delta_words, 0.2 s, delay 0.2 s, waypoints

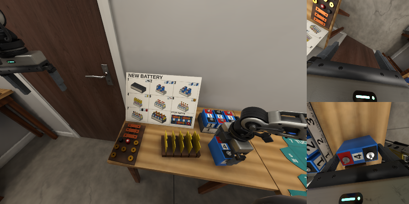R 311 462 199, 0 100 0, -2 0 -100, 110. L -393 213 305, 0 100 0, -98 0 -17, 110. Base. Camera 535, 0 67 74, 100 0 0

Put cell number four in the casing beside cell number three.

R up 1 close 24 L right 0 B500500500
